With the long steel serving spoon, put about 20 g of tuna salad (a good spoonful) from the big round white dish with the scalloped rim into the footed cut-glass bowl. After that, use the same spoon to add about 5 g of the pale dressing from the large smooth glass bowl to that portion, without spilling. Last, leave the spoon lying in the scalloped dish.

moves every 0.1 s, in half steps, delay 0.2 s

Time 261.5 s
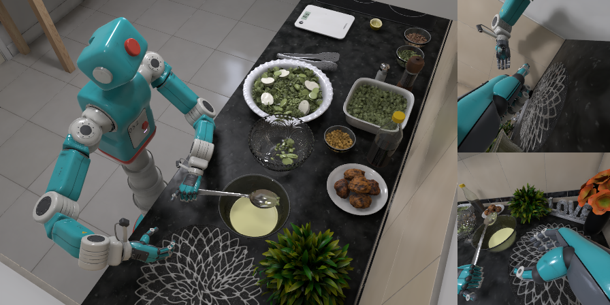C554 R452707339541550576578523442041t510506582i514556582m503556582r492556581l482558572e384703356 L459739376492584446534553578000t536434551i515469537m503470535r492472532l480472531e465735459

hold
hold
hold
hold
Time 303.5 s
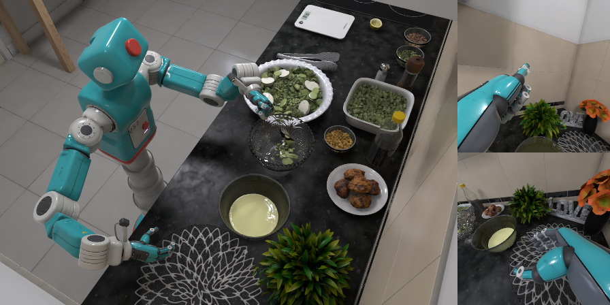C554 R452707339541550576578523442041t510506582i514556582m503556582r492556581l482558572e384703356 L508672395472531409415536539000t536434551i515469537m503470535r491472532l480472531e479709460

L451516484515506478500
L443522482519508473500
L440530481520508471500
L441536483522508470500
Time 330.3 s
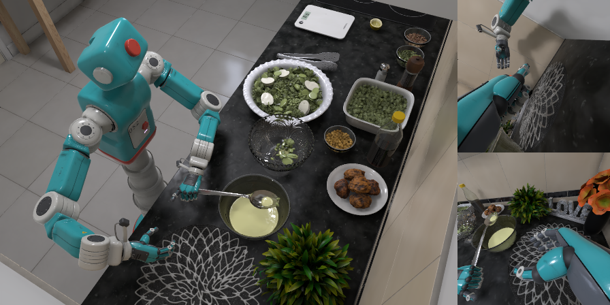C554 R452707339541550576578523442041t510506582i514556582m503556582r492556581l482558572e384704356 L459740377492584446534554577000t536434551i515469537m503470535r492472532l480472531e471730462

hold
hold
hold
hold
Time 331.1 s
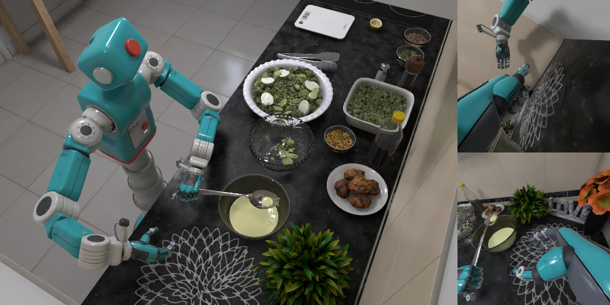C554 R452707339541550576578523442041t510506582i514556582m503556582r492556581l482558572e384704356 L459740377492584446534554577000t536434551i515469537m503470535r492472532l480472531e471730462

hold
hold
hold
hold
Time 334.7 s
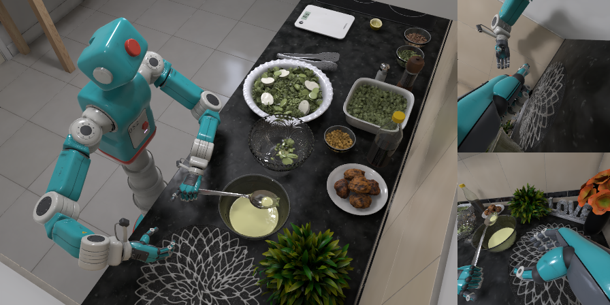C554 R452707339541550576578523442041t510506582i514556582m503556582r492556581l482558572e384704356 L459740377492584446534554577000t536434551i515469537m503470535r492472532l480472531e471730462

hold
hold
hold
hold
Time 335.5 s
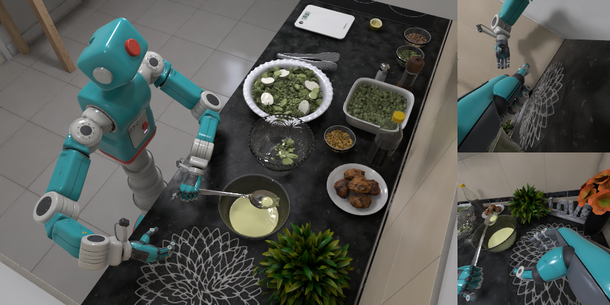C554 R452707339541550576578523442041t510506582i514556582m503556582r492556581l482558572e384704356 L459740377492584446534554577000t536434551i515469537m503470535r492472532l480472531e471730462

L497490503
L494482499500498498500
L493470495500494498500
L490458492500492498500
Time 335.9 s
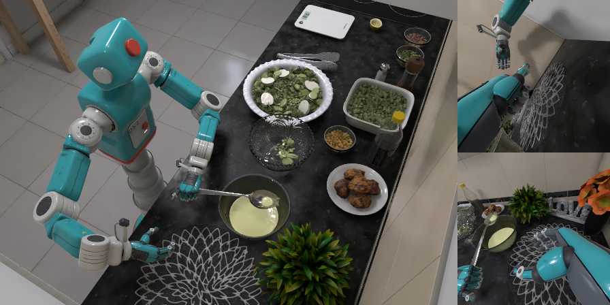C554 R452707339541550576578523442041t510506582i514556582m503556582r492556581l482558572e384704356 L459739377492584446533554578000t536434551i515469537m503470535r492472532l480472531e471730462

L490446490500490500500
L492442492500488500500
L498450500500484498500
L505462511500482498500
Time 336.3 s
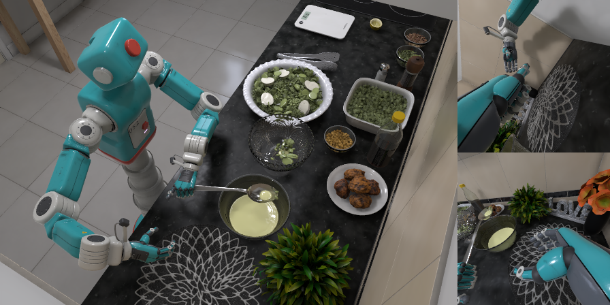C554 R452707339541550576578523442041t510506582i514556582m503556582r492556581l482558572e384704356 L457731374495584446529553580000t536434551i515469537m503470535r492472532l480472531e471727458

L514476524500480500500
L522486532500480500500
L527494537500478500500
L530498540500476500500
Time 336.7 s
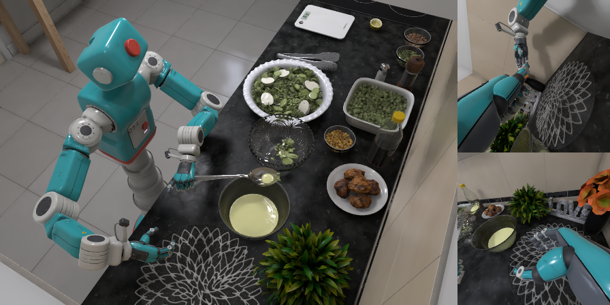C554 R452707339541550576578523442041t510506582i514556582m503556582r492556581l482558572e384704356 L459724377503584446518553583000t536434551i515469537m503470535r492472532l480472531e472726458

L532498542500478498500
L532498542500478498500
L534498541500478500500
L536498539500478502500
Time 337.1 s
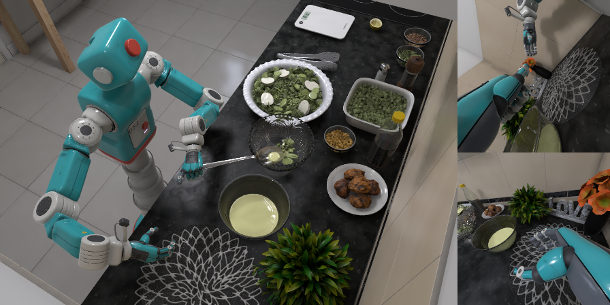C554 R452707339541550576578523442041t510506582i514556582m503556582r492556581l482558572e384704356 L466724384511584446504554584000t536434551i515469537m503470535r492472532l480472531e472728464

L534496533499478504500
L530496524496480509500
L521490512493484514500
L517482502490486521500
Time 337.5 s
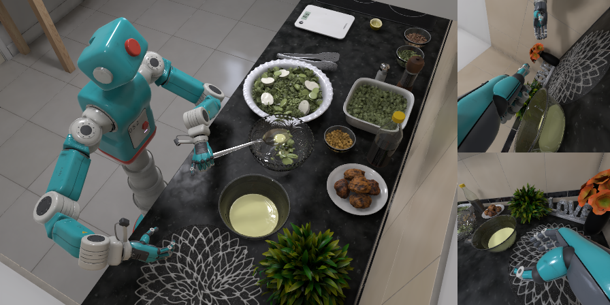C554 R452707339541550576578523442041t510506582i514556582m503556582r492556581l482558572e384704356 L474723391517584448489554583000t536434551i515469537m503470535r492472532l480472531e473730471

L513470495488488527500
L512458491486492530500
L512446491485494532500
L515438494483494533500
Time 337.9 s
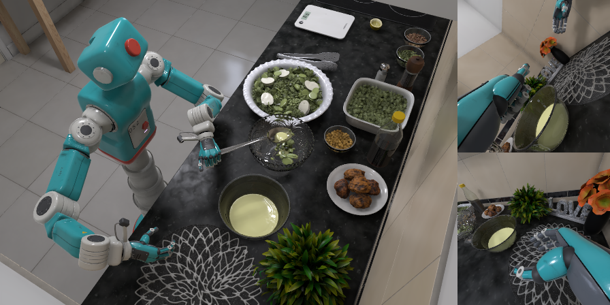C554 R452707339541550576578523442041t510506582i514556582m503556582r492556581l482558572e384704356 L477719391507582443472557577000t536434551i515469537m503470535r492472532l480472531e472730470

L518432498483494533500
L523432501483494533500
L530434504483492533500
L534434507481492533500
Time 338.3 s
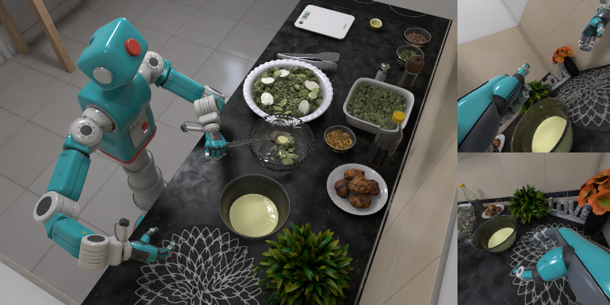C554 R452707339542550576578523442041t510506582i514556582m503556582r492556581l482558572e384704356 L481706389491574434455556569000t536434551i515469537m503470535r492472532l480472531e474727466

L539434510481492533500
L541436511480492531500
L546438514480490531500
L551438517480490531500
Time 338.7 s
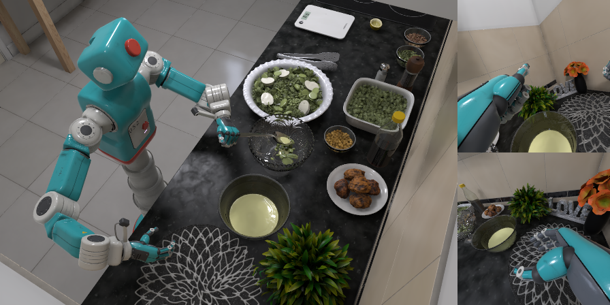C554 R452707339541550576578523442041t510506582i514556582m503556582r492556581l482558572e384704356 L488692389478561424438552559000t536434551i515469537m503470535r492472532l480472531e476721462

L554440521480490529500
L554446522480490527500
L550454523481490525500
L542464521485492522500
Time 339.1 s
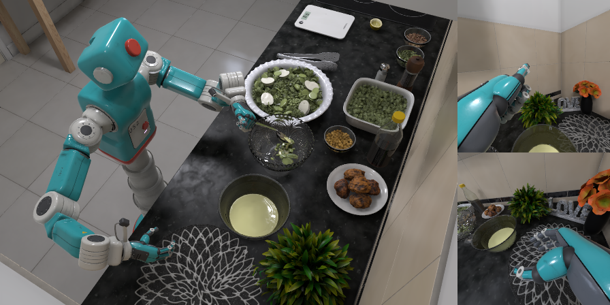C554 R452707339541550576578523442041t510506582i514556582m503556582r492556581l482558572e384704356 L499679392472543414423544547000t536434551i515469537m503470535r492472532l480472531e478715460

L528476516489494515500
L517484512494496510500
hold
hold
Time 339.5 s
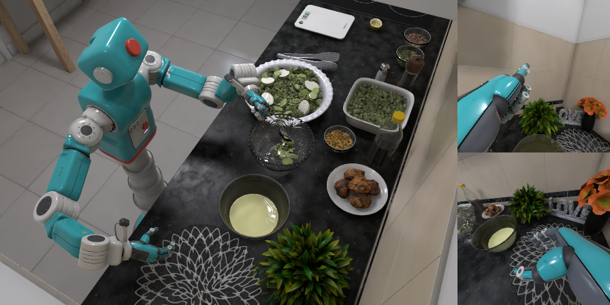C554 R452707339541550576578523442041t510506582i514556582m503556582r492556581l482558572e384703356 L507673395471530409416536540000t536434551i515469537m503470535r492472532l480472531e479711460

hold
hold
hold
hold
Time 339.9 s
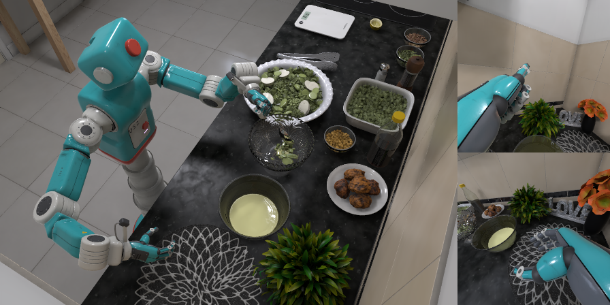C554 R452707339541550576578523442041t510506582i514556582m503556582r492556581l482558572e384703356 L508672395471530409415535539000t536434551i515469537m503470535r492472532l480472531e479710460

hold
hold
hold
hold
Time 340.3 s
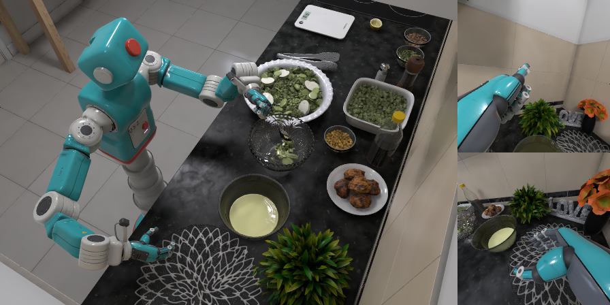C554 R452707339541550576578523442041t510506582i514556582m503556582r492556581l482558572e384704356 L508672395471530409415535539000t536434551i515469537m503470535r492472532l480472531e479710460

hold
hold
hold
hold
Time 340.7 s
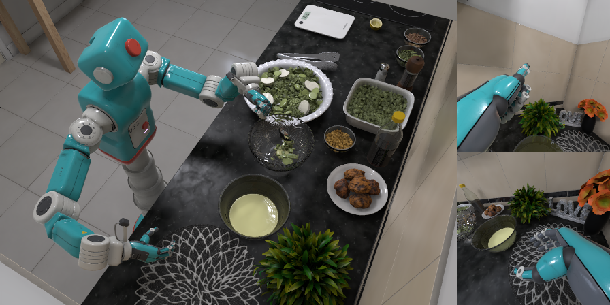C554 R452707339541550576578523442041t510506582i514556582m503556582r492556581l482558572e384704356 L508672395471530409415535539000t536434551i515469537m503470535r492472532l480472531e479710460

hold
hold
hold
hold
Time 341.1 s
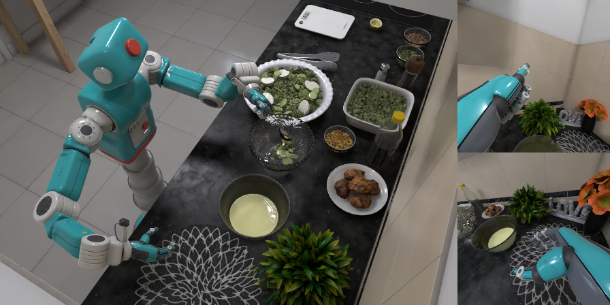C554 R452707339541550576578523442041t510506582i514556582m503556582r492556581l482558572e384703356 L508672395471530409415535539000t536434551i515469537m503470535r492472532l480472531e479710460

hold
hold
hold
hold
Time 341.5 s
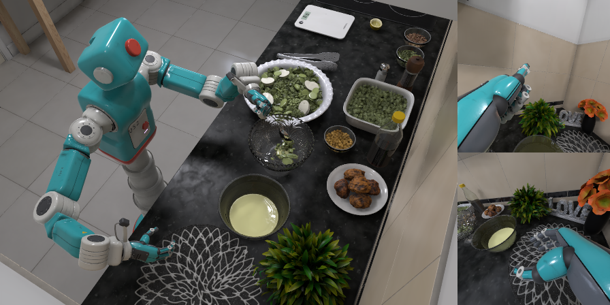C554 R452707339541550576578523442041t510506582i514556582m503556582r492556581l482558572e384703356 L508672395471530409415535539000t536434551i515469537m503470535r492472532l480472531e479710460

hold
hold
hold
hold
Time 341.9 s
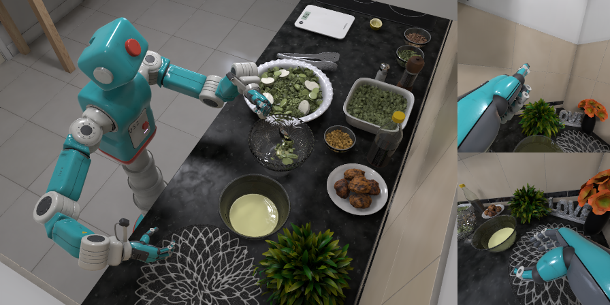C554 R452707339541550576578523442041t510506582i514556582m503556582r492556581l482558572e384703356 L508672395471530409415535539000t536434551i515469537m503470535r492472532l480472531e479710460

hold
hold
hold
hold
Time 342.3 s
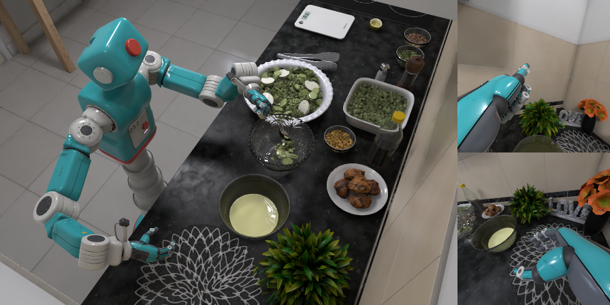C554 R452707339541550576578523442041t510506582i514556582m503556582r492556581l482558572e384703356 L508672395471530409415535539000t536434551i515469537m503470535r492472532l480472531e479710460

hold
hold
hold
hold
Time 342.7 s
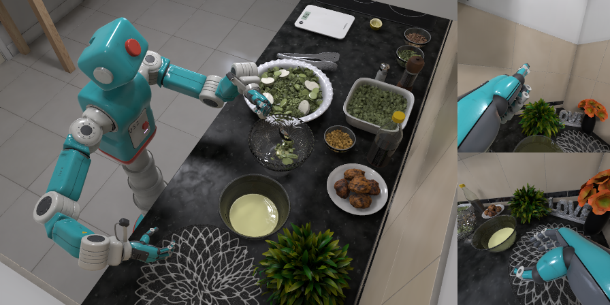C554 R452707339541550576578523442041t510506582i514556582m503556582r492556581l482558572e384703356 L508672395471530409415535539000t536434551i515469537m503470535r492472532l480472531e479710460

hold
hold
hold
hold
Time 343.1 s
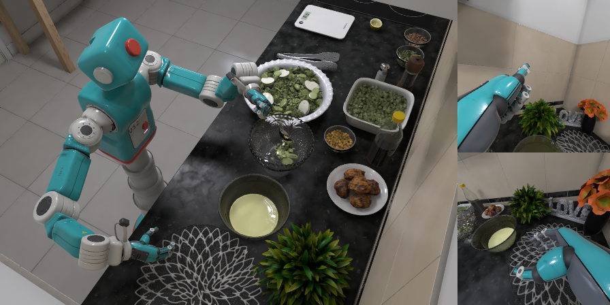C554 R452707339541550576578523442041t510506582i514556582m503556582r492556581l482558572e384703356 L508672395471530409415535539000t536434551i515469537m503470535r492472532l480472531e479710460

hold
hold
hold
hold
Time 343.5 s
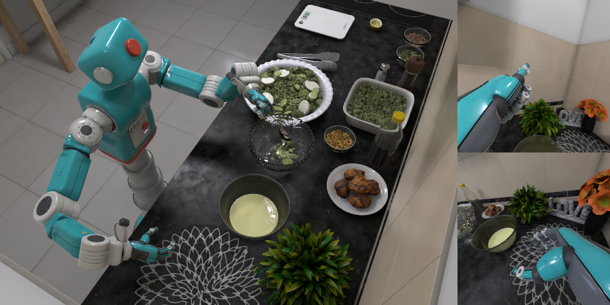C554 R452707339541550576578523442041t510506582i514556582m503556582r492556581l482558572e384703356 L508672395471530409415535539000t536434551i515469537m503470535r492472532l480472531e479710460

hold
hold
hold
hold
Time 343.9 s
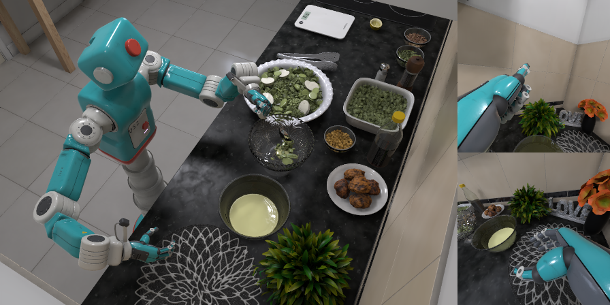C554 R452707339541550576578523442041t510506582i514556582m503556582r492556581l482558572e384703356 L508672395471530409415535539000t536434551i515469537m503470535r492472532l480472531e479710460

hold
hold
hold
hold
